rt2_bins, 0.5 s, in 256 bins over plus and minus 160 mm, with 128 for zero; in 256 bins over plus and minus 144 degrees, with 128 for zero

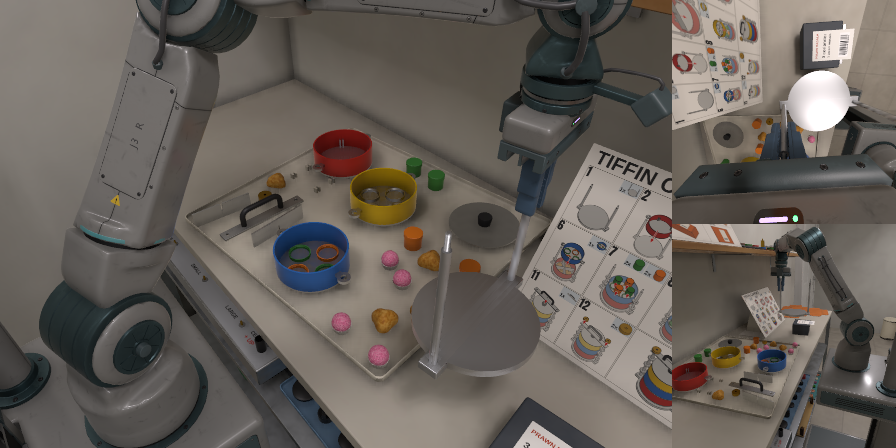R 492 -248 312, 1 0 -100, -99 -16 -1, 10. Base. Camera 55 -482 668, 45 62 -64, 79 -62 -5

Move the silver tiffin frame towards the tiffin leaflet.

0 152 153 80 128 128 133 255 128 128 128
